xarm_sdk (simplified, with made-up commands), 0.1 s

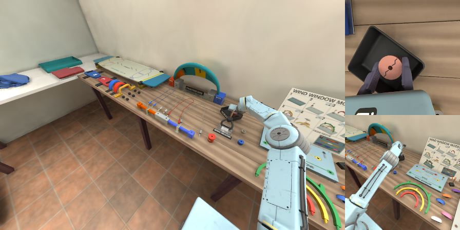R 821 227 862, 52 11 -85, 19 -98 -1, 45. Base. Camera 5 234 1460, 58 44 -69, 60 -80 0
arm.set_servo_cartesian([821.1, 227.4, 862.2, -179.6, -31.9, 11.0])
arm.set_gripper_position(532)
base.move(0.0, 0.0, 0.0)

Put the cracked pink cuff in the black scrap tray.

arm.set_servo_cartesian([821.1, 227.4, 861.2, -179.6, -31.9, 11.0])
arm.set_gripper_position(699)
